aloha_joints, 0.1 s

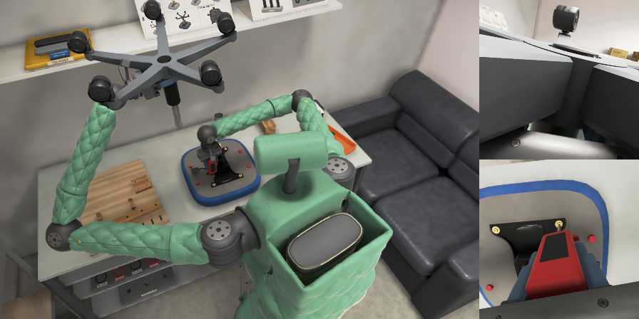R joints 84 30 -90 118 -97 90 -90, 618 18 1008, -1 0 -100, 3 100 0, 42. L joints 81 54 -32 121 142 -44 -18, 531 146 1632, -4 -100 7, -100 4 0, 49. Torso joints 733. Base. Camera -407 455 2251, 58 -34 -74, -53 -85 -3
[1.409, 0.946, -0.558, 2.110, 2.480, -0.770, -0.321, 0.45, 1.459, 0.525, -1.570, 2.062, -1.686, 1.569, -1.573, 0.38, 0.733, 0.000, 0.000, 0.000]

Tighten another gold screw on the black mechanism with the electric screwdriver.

[1.421, 0.944, -0.562, 2.104, 2.478, -0.774, -0.315, 0.36, 1.449, 0.529, -1.576, 2.065, -1.702, 1.559, -1.553, 0.29, 0.733, 0.000, 0.000, 0.000]
